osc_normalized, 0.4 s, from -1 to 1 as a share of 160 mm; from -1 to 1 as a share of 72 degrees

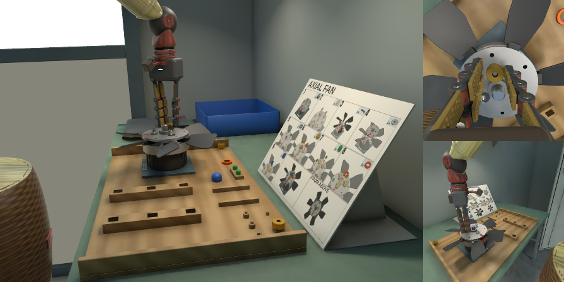R 546 157 151, 1 0 -100, 75 -66 0, 30. Base. Camera 416 -908 387, 23 93 -28, 97 -24 -3

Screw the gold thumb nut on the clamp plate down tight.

[0.019, -0.063, 0.007, 0.000, 0.000, 0.000, 0.57, 0.000, 0.000, 0.000]
